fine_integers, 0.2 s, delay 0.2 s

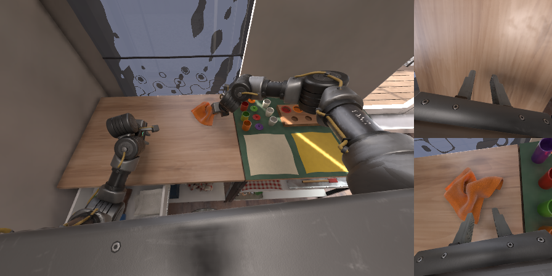R 674 -127 834, 54 11 -84, 15 -99 -4, 37. L 524 241 841, 34 -3 -94, -92 18 -34, 31. Base. Head -6 57. Camera 120 -7 1436, 54 -5 -84, -10 -99 0
67425,-12749,83404,-29312,-2037,-8729,3744,52400,24063,84118,-18330,22057,-3524,3097,0,0,0,-1002,9995

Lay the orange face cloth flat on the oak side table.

67035,-14804,83411,-29394,-1635,-8753,3744,52913,22820,84117,-18129,22253,-3551,3097,0,0,94,-998,9995
